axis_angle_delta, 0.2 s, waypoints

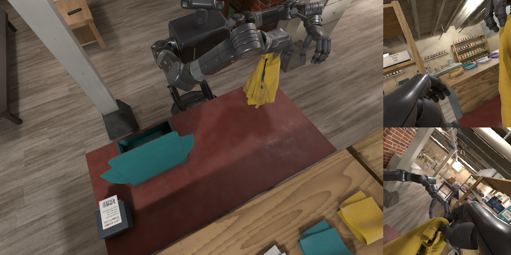R 498 66 449, -5 41 -91, -10 90 42, 0, tips 24 57 119, 20 72 125, 6 42 123, -12 55 122, -27 57 110. L 502 288 327, 46 -47 -76, -81 14 -57, 51, tips 15 -14 124, 21 -80 125, 4 -79 125, -12 -81 122, -27 -83 109. Base. Camera 878 -420 932, -45 18 -88, 44 90 -5

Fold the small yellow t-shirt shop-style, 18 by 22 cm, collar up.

right position: -0.5 2.3 -0.4; rotation: 0.21 -0.01 -0.98 2.0; thumb: -0.4 1.8 -1.2; index: 0.0 -1.6 -0.4; middle: -0.1 -0.5 -0.3; ring: 0.0 0.0 0.0; little: 0.0 0.0 0.0
left position: 0.3 1.9 -0.3; rotation: 0.78 0.51 0.36 4.2; thumb: 0.0 0.0 0.0; index: 0.0 0.1 0.0; middle: 0.0 0.0 0.0; ring: 0.0 0.0 0.0; little: 0.0 0.0 0.0
base: 0.0 0.0 0.0
